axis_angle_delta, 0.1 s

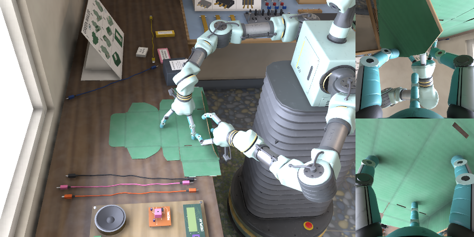R 567 26 815, 2 0 -100, -100 -2 -2, 142, tips 0 -82 147, 72 41 147, -72 41 146. L 483 117 882, 51 -75 -43, 70 65 -29, 69, tips 0 43 146, 35 -23 147, -38 -21 147. Base. Camera 692 1113 1892, -7 -72 -69, -100 7 3

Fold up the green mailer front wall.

right position: 0.0 -0.1 -0.9; rotation: 0.22 -0.97 -0.06 1.0; thumb: 0.0 0.1 0.0; index: -0.3 -0.2 0.1; middle: 0.1 -0.2 0.1
left position: 2.1 0.3 -1.3; rotation: 0.06 0.74 0.67 6.7; gripper: 6.3; thumb: 0.0 -0.1 0.0; index: -0.6 0.8 -0.2; middle: 0.0 0.0 0.0
base: 0.0 0.0 0.0
